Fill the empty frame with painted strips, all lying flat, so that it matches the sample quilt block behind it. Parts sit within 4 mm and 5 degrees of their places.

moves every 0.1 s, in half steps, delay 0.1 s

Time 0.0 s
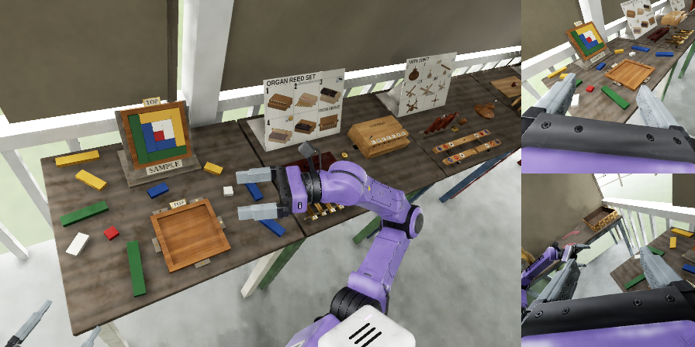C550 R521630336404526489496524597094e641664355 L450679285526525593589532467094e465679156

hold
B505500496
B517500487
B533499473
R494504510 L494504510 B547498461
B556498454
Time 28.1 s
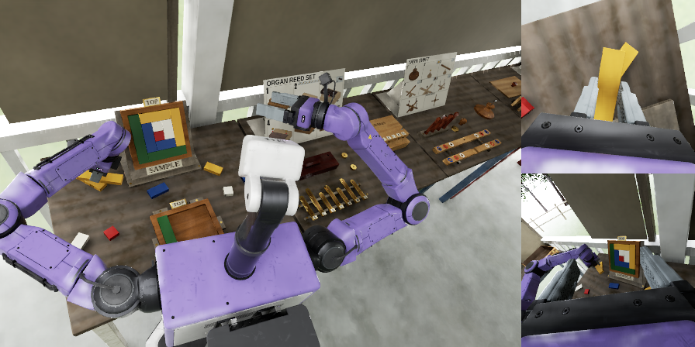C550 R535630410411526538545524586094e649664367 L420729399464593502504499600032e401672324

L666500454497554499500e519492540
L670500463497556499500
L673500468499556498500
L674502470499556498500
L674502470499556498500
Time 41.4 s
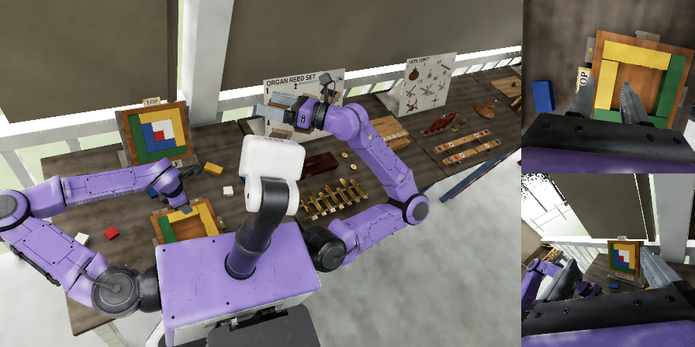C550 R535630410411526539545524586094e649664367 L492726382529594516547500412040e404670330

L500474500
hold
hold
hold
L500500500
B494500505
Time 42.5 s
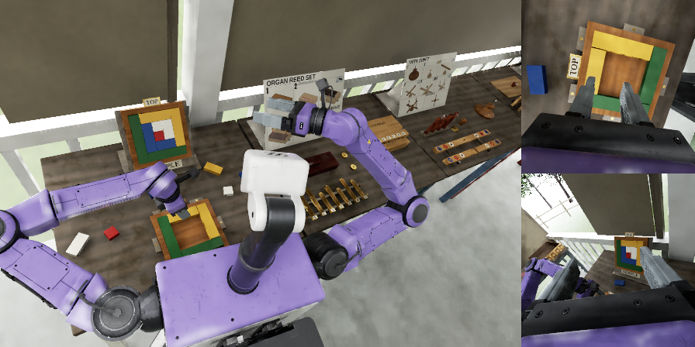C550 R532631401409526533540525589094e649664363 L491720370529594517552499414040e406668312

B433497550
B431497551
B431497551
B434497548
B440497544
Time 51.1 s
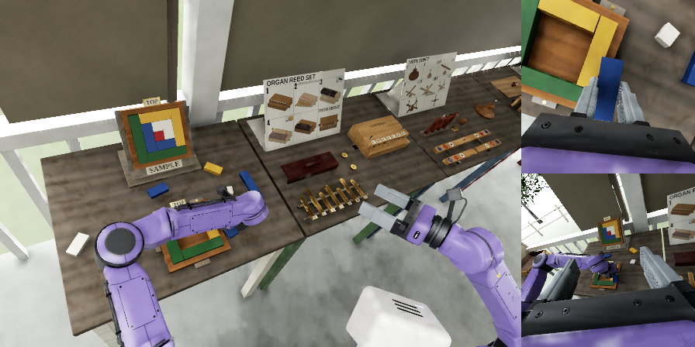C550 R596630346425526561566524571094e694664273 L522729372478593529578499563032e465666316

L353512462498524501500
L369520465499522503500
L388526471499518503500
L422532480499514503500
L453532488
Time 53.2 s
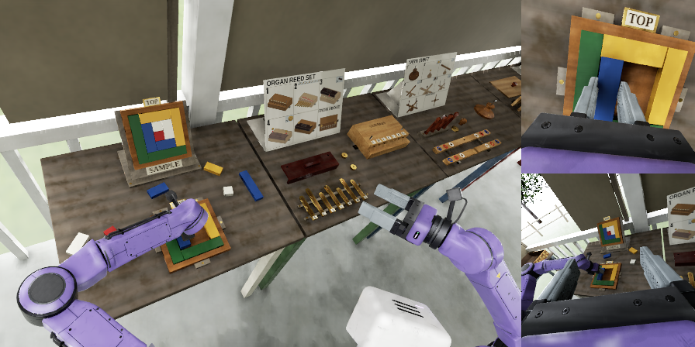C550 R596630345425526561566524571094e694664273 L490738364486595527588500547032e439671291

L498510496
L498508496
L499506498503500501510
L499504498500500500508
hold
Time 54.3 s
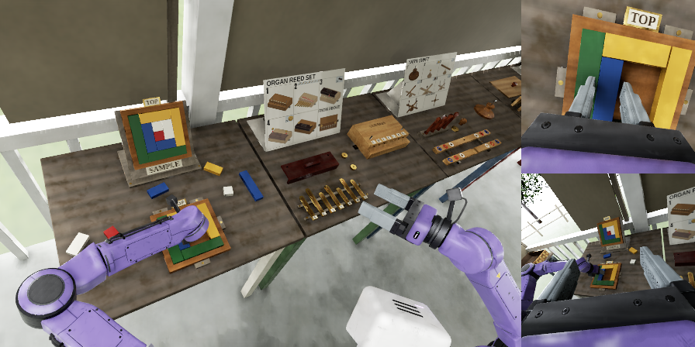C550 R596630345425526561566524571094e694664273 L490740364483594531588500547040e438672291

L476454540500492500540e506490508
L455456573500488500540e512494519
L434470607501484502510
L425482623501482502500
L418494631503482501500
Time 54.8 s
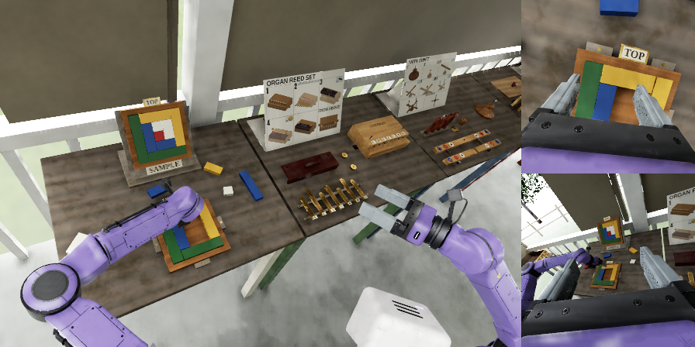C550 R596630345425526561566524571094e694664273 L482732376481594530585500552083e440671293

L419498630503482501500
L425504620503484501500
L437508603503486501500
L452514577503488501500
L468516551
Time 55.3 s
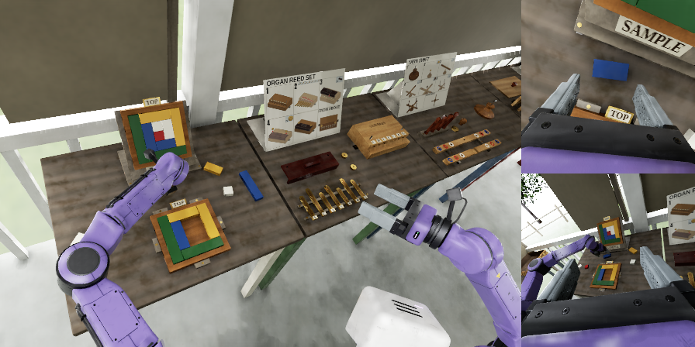C550 R596630346425526561566524571094e694664273 L467732400478593528578500562083e450671306

L483512527
hold
hold
hold
hold
L500514500
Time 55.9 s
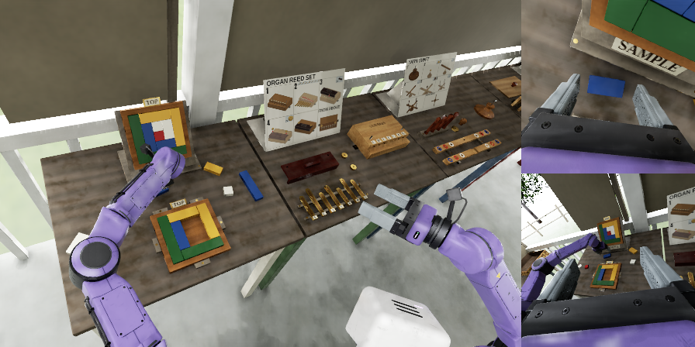C550 R596630345425526561566524571094e694664273 L464734405477593528577500564083e453673309

L500526500
L500538500
L500540500
L500536500
L500528500
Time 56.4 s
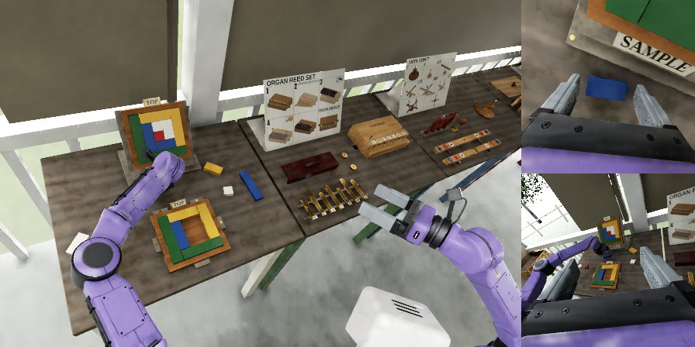C550 R596630346425526561566524571094e694664273 L464740405477593528577500564083e454675310

hold
L499508498500500500460
L500502500500500500460
L500500500500500500460
L500500500500500500490
L500498500500500500490
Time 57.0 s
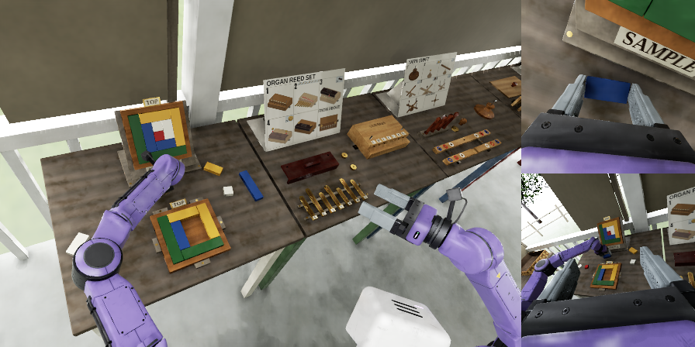C550 R596630345425526561566524571094e694664273 L464743405477593528577500564066e454676310

L500482500500500500490
L504460495
L523438475500504500500
L547426448500506500500
L577436419500512500500
L596456398497512499500
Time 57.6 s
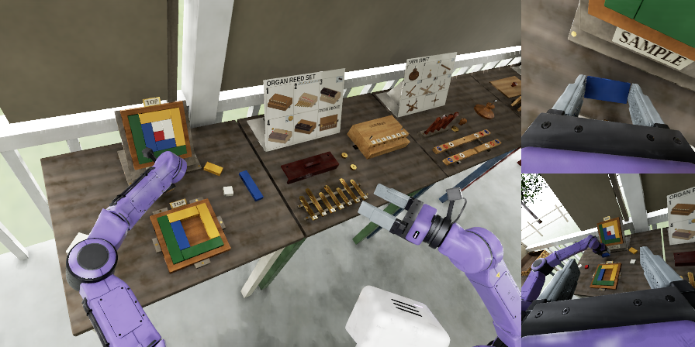C550 R596630346425526561566524571094e694664273 L467735402477593529578500563066e452672308

L607478385497514499500
L612492382497514499500
L613502380497516499500e481496476
L612510382498516501500e489502488
L603518390497514499500
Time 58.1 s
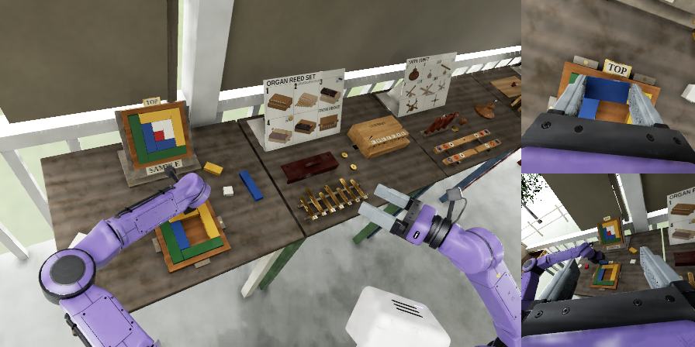C550 R596630346425526561566524571094e694664273 L486729383479593531583500556066e445668300

L587528407497512499500
L562534433497508499500
L538536460499506498500
L519526481500504500500
hold
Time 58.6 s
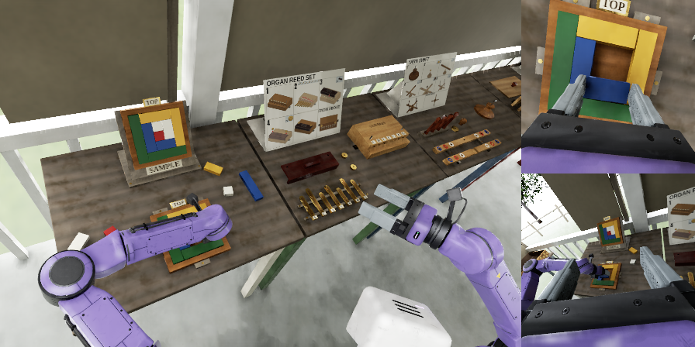C550 R596630345425526561566524571094e694664273 L504734363482593532588500548066e445669300

hold
hold
L500500500
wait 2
L500504500
L500508500
L500512500
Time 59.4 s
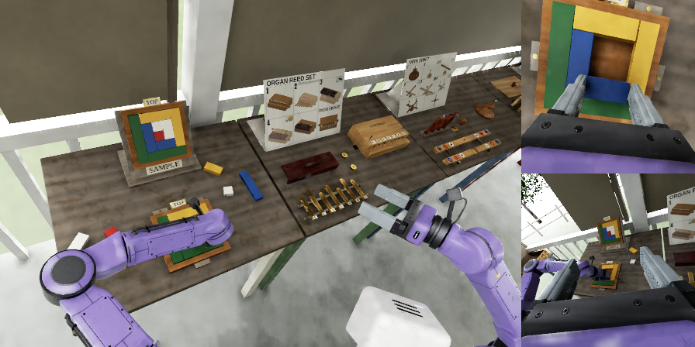C550 R596630345425526561566524571094e694664273 L505736362483593532588500547066e445670300

L500514500
L500514500
L501514497
L503512496
hold
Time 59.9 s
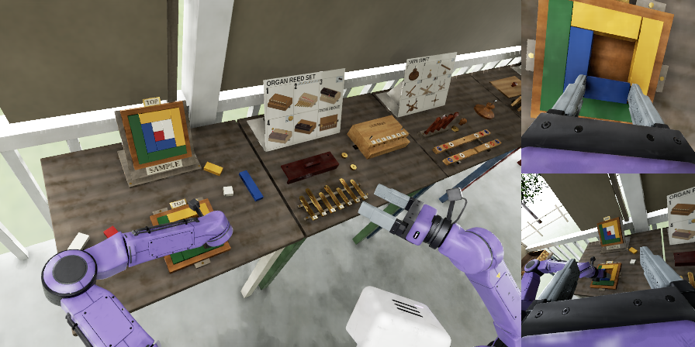C550 R596630345425526561566524571094e694664273 L505738362483593532588500547066e445671301

L501506497500500500510
L500502500500500500508
hold
L500500500
hold
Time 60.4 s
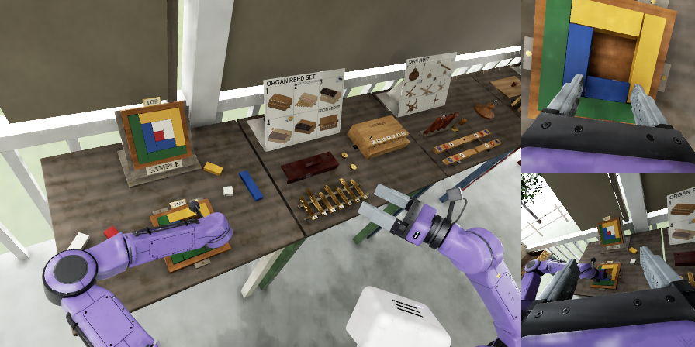C550 R596630345425526561566524571094e694664273 L506740362483593532588500547074e445671301

hold
L495482498500502500500
L486466498499506498475
L450454495499514498500
L410458488499522498500
L374470483500528500500
L354482480500532500500
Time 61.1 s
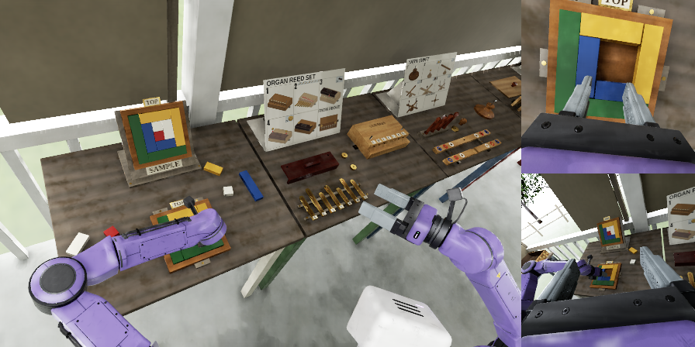C550 R596630346425526561566525571094e694664273 L502735361485593533590500543049e440670294

L345492480498534501500
L345498480498536501500
L345500480498536501500
L342500479498536501500
L341500477498534501500
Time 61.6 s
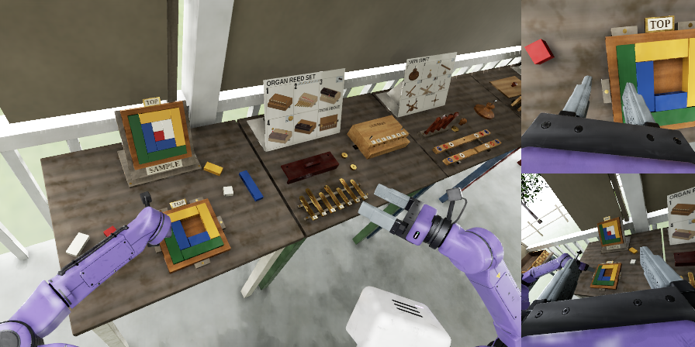C550 R596630345425526561566524571094e694664273 L472731357493593535598500521049e429677265

L341500477498534501500
L344502478498534501500
L347504479498534501500
L359506481501532502500
L378510483501528502500
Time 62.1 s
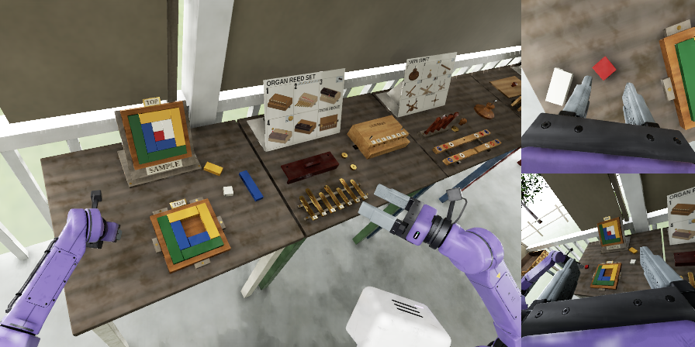C550 R596630345425526561566524571094e694664273 L437732352503594534600500494049e429684250

L409514487501522502500
L439516491498516501500
L468512494
L486506498
hold
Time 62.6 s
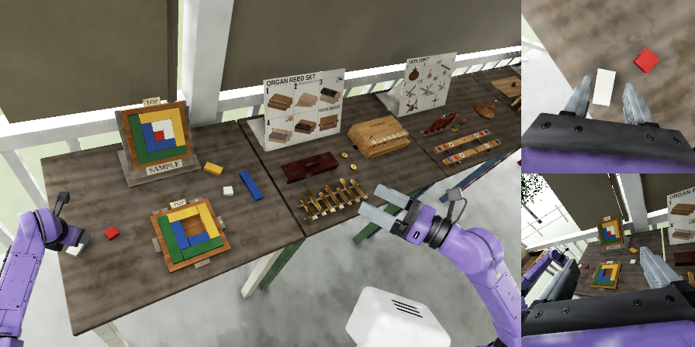C550 R596630345425526561566524571094e694664273 L418734349508594533598500478049e429685248

hold
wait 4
L503500501
hold
hold
L500500500
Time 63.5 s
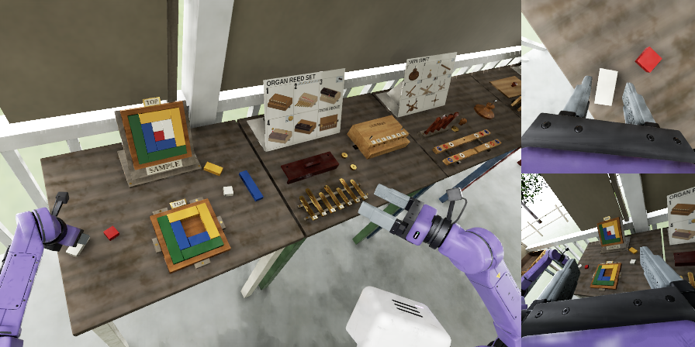C550 R596630345425526561566524571094e694664273 L418734349508594533598500478049e429685248

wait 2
L500512500
L500524500
L499538498
L499540498
L499536498
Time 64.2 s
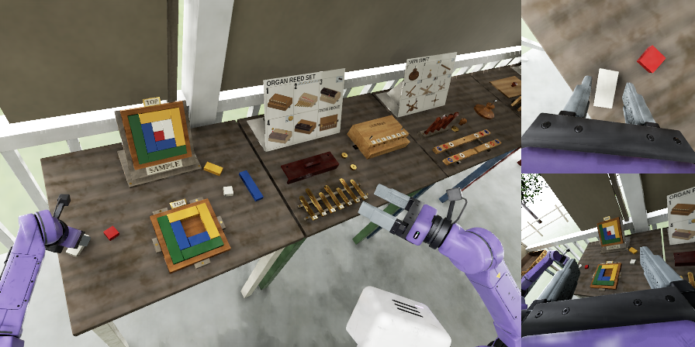C550 R596630345425526561566524571094e694664273 L418738349508594533598500478049e429685248

L500528500
hold
L500508500503500501460
L500502500503500501460
L500500500500500500462
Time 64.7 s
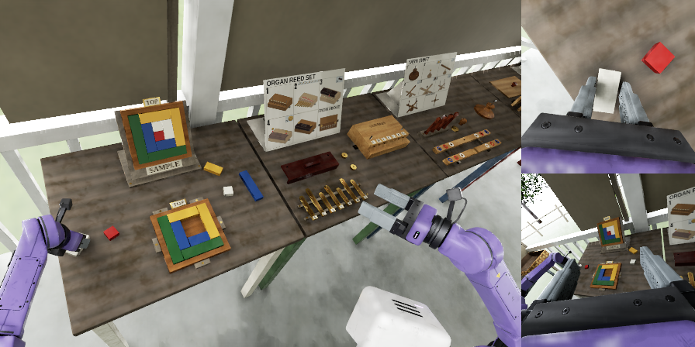C550 R596630346425526561566524571094e694664273 L418743349507594534598500478032e429685249

L500500500500500500500
L500498500
L500480500
L507458501500498500500
L535434511500490500500
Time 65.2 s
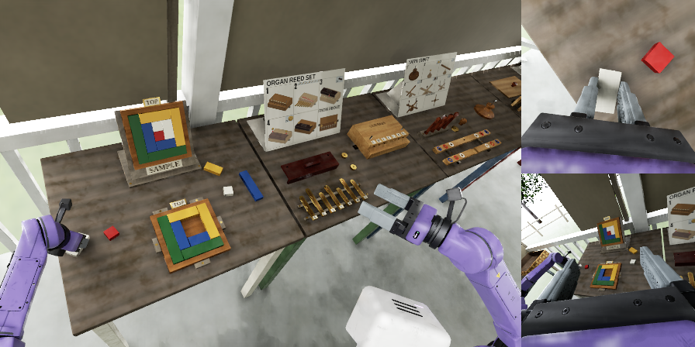C550 R596630346425526561566524571094e694664273 L418743349507594534598500478032e429685248

L573426523500482500500
L612438536500472500500
L639458545500468500500
L654480548499464498500
L658490548500464500500
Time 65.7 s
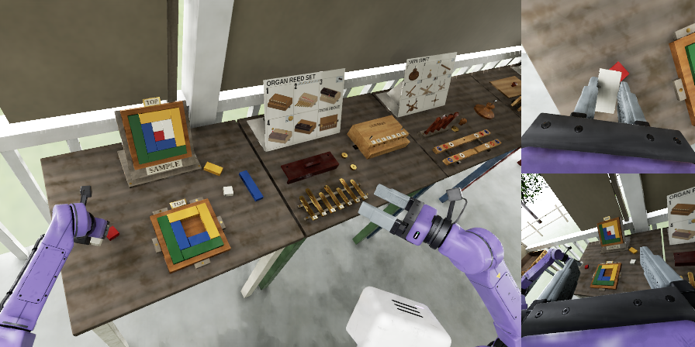C550 R596630345425526561566524571094e694664273 L436730355502594535600500494032e429683251

L660496547500464500500
L660498547500464500500e513460611
L662500546501464497500e528456623
L663502548501464497500e539460631
L660504547502464499500e558460641
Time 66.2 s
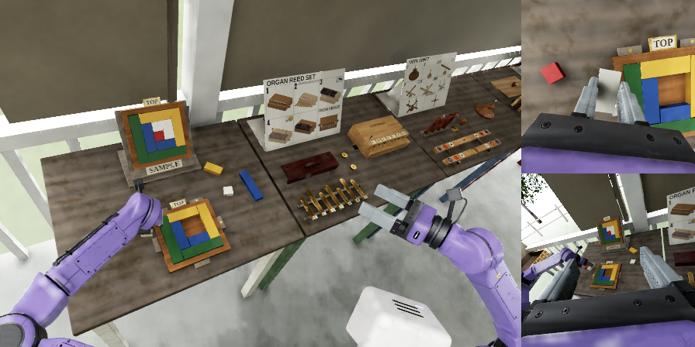C550 R596630345425526561566524571094e694664273 L469729365493594533598501520032e430675271

L657506546500464500500
L644516542502466499500
L625524536502472499500
L588532526502478499500
L554534517501484497500
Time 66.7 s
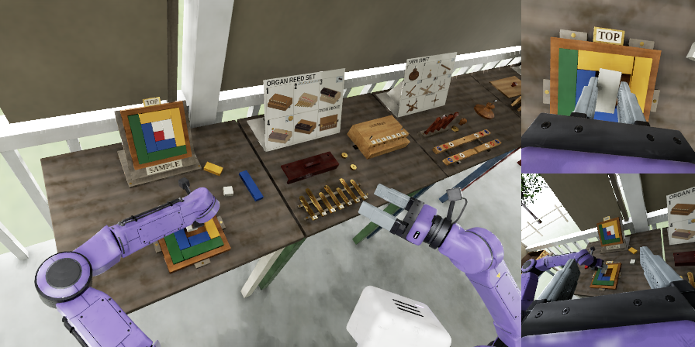C550 R596630346425526561566524571094e694664273 L498732374485594531591501542032e444668299

L524526508
hold
hold
hold
hold
hold
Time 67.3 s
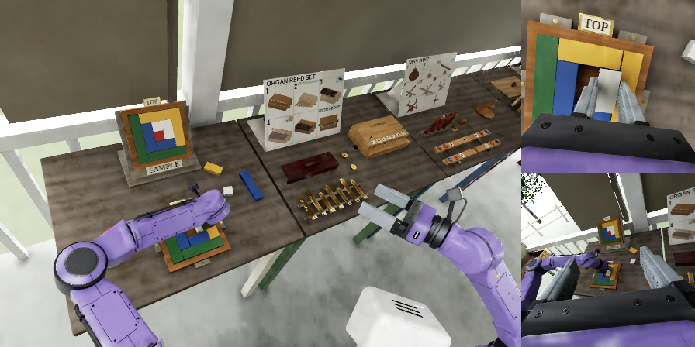C550 R596630345425526561566524571094e694664273 L503736375484594531588500547032e449669305

L500504500
L500506500
L500512500
L500514500
L500516500
L503514501
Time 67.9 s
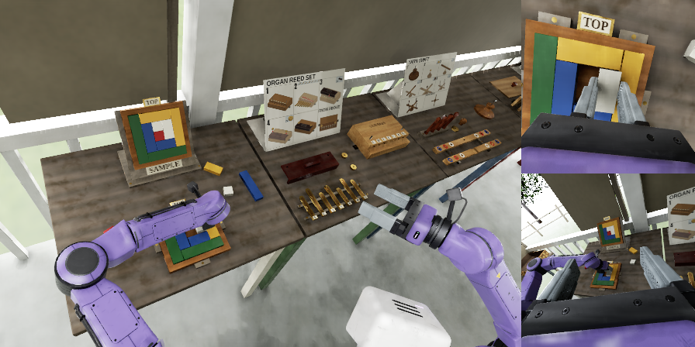C550 R596630345425526561566524571094e694664273 L503737376484594530588500547032e449670305

L503512501
L503508501
L501504502501500502510
L501502502500500500508
hold
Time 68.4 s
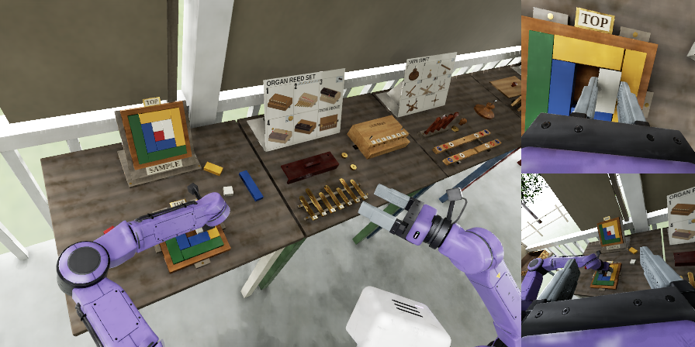C550 R596630345425526561566524571094e694664273 L503740376484594531588500547042e450671306

L500500500500500500500
hold
hold
hold
L503484501
L506468508500502500509
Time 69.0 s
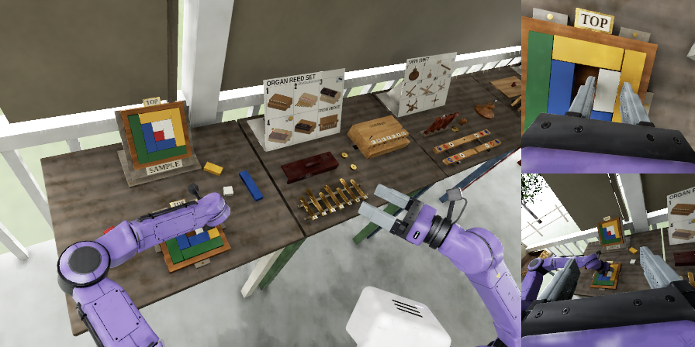C550 R596630345425526561566524571094e694664273 L503740376484594531588500547040e450671306

L522456534500508500500
L541456565501514502500
L560468597503518501500
L573480618503520501500
L578492624503522501500
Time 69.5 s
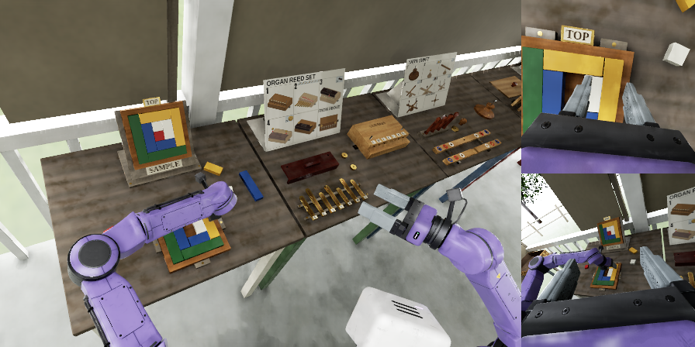C550 R596630345425526561566524571094e694664273 L509733384485594532591500542049e456668311

L578498624503522501500
L570504612504520500500
L559510595504518500500
L543514570504514500500
L529516546504510500500
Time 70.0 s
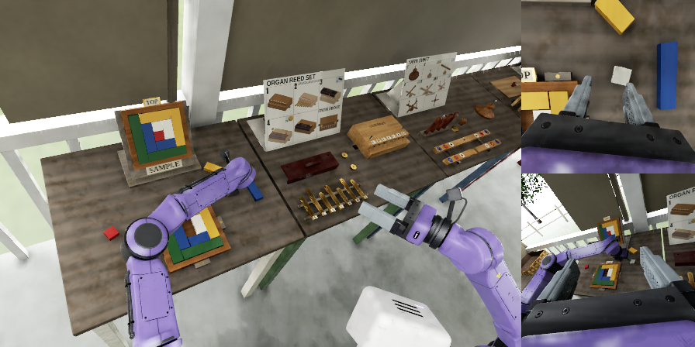C550 R596630346425526561566524571094e694664273 L523732408489593534596501528049e478671323

L515514524
hold
hold
hold
L498512501
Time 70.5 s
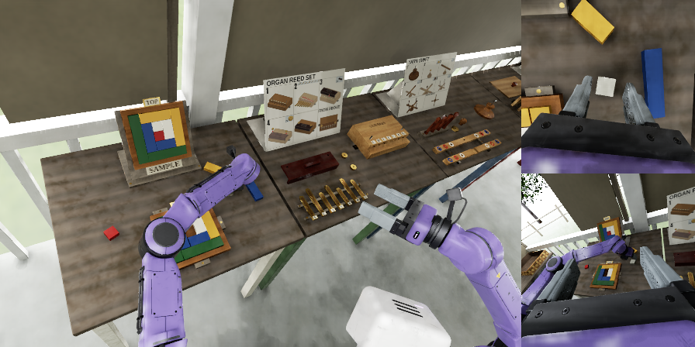C550 R596630345425526561566524571094e694664273 L527734414491593536597500524049e485674326

L498524501
L498538501
L500542500
L500536500
L499528498
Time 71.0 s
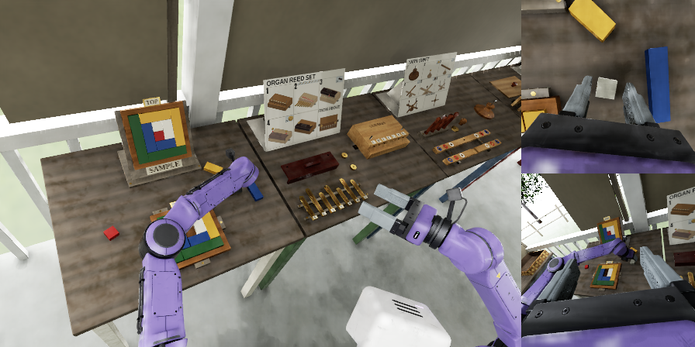C550 R596630345425526561566524571094e694664273 L527738414491593536597500524049e485676326

hold
L500508500500500500460
L500502500500500500460
L500500500500500500468
hold
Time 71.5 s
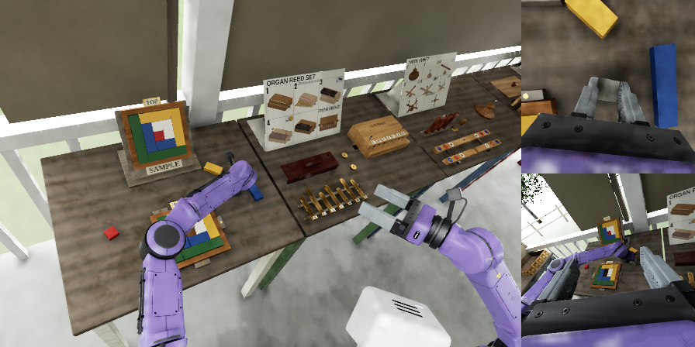C550 R596630345425526561566524571094e694664273 L527743414491593537597500524032e485678326

L500498500
L500480500
L495456494
L474432468500494500500
L447424438500488500500
L419438405498482501500e381458450
